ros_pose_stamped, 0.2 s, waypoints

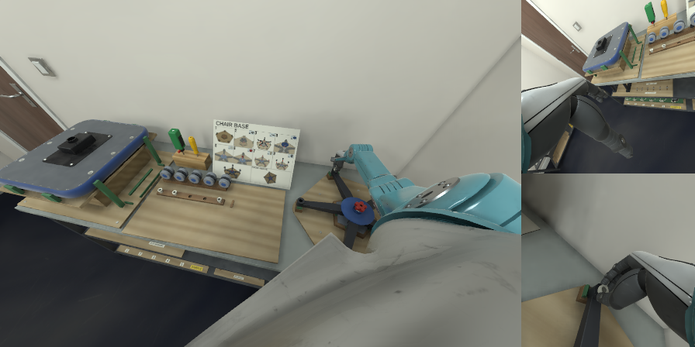R 384 -701 87, 0 0 -100, 71 -71 0, 13, tips 15 32 124, 21 61 125, 4 59 125. L 366 422 349, 0 0 -100, -100 0 0, 96, tips 15 12 123, 21 -106 124, 4 -106 125. Base. Head -34 48. Camera 95 -44 720, 55 -37 -74, -56 -83 0
right_pose: {position: {x: 0.3841, y: -0.7007, z: 0.0870}, orientation: {x: -0.924, y: -0.383, z: -0.002, w: 0.001}}
right_gripper: {position: 0.0131}
right_thumb: {thumb_x: 0.0149, thumb_y: 0.0316, thumb_z: 0.1241}
right_index: {index_x: 0.0211, index_y: 0.0607, index_z: 0.1249}
right_middle: {middle_x: 0.0043, middle_y: 0.0586, middle_z: 0.1253}
left_pose: {position: {x: 0.3664, y: 0.4216, z: 0.3488}, orientation: {x: 0.707, y: -0.707, z: 0.000, w: 0.000}}
left_gripper: {position: 0.0960}
left_thumb: {thumb_x: 0.0152, thumb_y: 0.0120, thumb_z: 0.1231}
left_index: {index_x: 0.0212, index_y: -0.1057, index_z: 0.1242}
left_middle: {middle_x: 0.0041, middle_y: -0.1062, middle_z: 0.1253}
base: {forward: 0.0000, left: 0.0000, turn_left: 0.000}
head: {pan: -0.595, tilt: 0.838}

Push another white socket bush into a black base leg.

right_pose: {position: {x: 0.3840, y: -0.7007, z: 0.0874}, orientation: {x: -0.924, y: -0.383, z: -0.002, w: 0.001}}
right_gripper: {position: 0.0000}
right_thumb: {thumb_x: 0.0159, thumb_y: 0.0396, thumb_z: 0.1221}
right_index: {index_x: 0.0211, index_y: 0.0567, index_z: 0.1239}
right_middle: {middle_x: 0.0043, middle_y: 0.0556, middle_z: 0.1243}
left_pose: {position: {x: 0.3663, y: 0.4217, z: 0.3488}, orientation: {x: 0.707, y: -0.707, z: 0.000, w: 0.000}}
head: {pan: -0.593, tilt: 0.838}
